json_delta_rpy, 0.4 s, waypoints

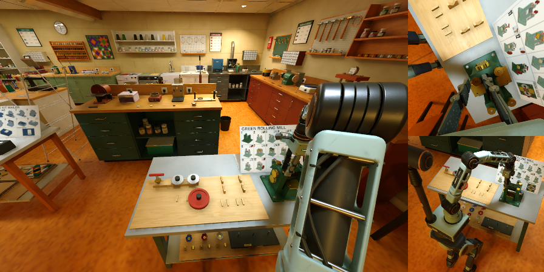R 514 -213 191, 0 1 -100, 100 -3 0, 35. Base. Camera 9 143 678, 84 8 -54, 9 -100 0

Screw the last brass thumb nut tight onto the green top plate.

{"arm": {"position": {"x": 0.3, "y": 0.7, "z": 0.9}, "rotation": {"roll": -0.1, "pitch": -0.4, "yaw": 22.3}, "grip": 0.11}, "base": {"forward": -0.2, "left": 0.0, "turn_left": 0.0}}
